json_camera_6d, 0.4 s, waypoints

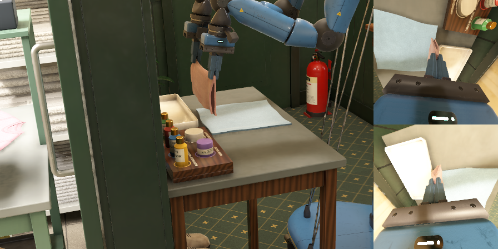R 30 -221 1944, -11 95 30, 97 3 26, 4. L 81 -151 1745, -12 95 30, -97 -4 -26, 5. Base. Camera 649, -7 -93 -35
{"right": {"position": [0.030, -0.221, 1.944], "rotation": [-0.233, -0.321, 0.918, 0.966, 0.035, 0.258], "gripper": 0.004}, "left": {"position": [0.081, -0.151, 1.745], "rotation": [0.232, 0.323, -0.918, -0.966, -0.036, -0.256], "gripper": 0.005}, "base": [0.000, 0.000, 0.000]}

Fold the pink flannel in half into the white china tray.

{"right": {"position": [0.021, -0.226, 1.957], "rotation": [-0.234, -0.325, 0.916, 0.964, 0.047, 0.262], "gripper": 0.000}, "left": {"position": [0.072, -0.157, 1.758], "rotation": [0.232, 0.324, -0.917, -0.964, -0.050, -0.261], "gripper": 0.004}, "base": [0.000, 0.000, 0.000]}
